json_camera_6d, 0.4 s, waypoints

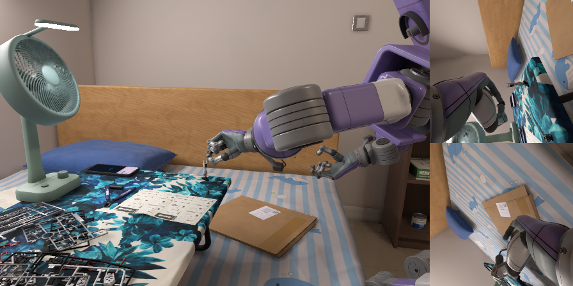R 324 54 1131, -95 -29 9, -23 87 43, 23, tips 17 21 107, 17 73 108, 6 43 74, -10 40 66. L -25 45 936, -88 48 2, 21 41 -89, 0, tips 17 -37 106, 19 -55 107, 6 -44 64, -10 -42 57. Camera 563, 1 -97 -24
{"right": {"position": [0.324, 0.054, 1.131], "rotation": [0.199, -0.389, 0.899, -0.226, 0.875, 0.429], "gripper": 0.023, "thumb": [0.017, 0.021, 0.107], "index": [0.017, 0.073, 0.108], "middle": [0.006, 0.043, 0.074], "ring": [-0.010, 0.040, 0.066]}, "left": {"position": [-0.025, 0.045, 0.936], "rotation": [0.436, 0.775, 0.458, 0.209, 0.408, -0.889], "gripper": 0.000, "thumb": [0.017, -0.037, 0.106], "index": [0.019, -0.055, 0.107], "middle": [0.006, -0.044, 0.064], "ring": [-0.010, -0.042, 0.057]}}

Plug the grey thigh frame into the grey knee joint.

{"right": {"position": [0.324, 0.054, 1.131], "rotation": [0.200, -0.389, 0.899, -0.225, 0.875, 0.429], "gripper": 0.023, "thumb": [0.017, 0.021, 0.107], "index": [0.017, 0.073, 0.108], "middle": [0.006, 0.043, 0.074], "ring": [-0.010, 0.040, 0.065]}, "left": {"position": [-0.009, 0.069, 0.937], "rotation": [0.184, 0.949, 0.256, -0.167, 0.287, -0.943], "gripper": 0.000, "thumb": [0.018, -0.040, 0.104], "index": [0.020, -0.053, 0.106], "middle": [0.006, -0.044, 0.064], "ring": [-0.010, -0.043, 0.057]}}
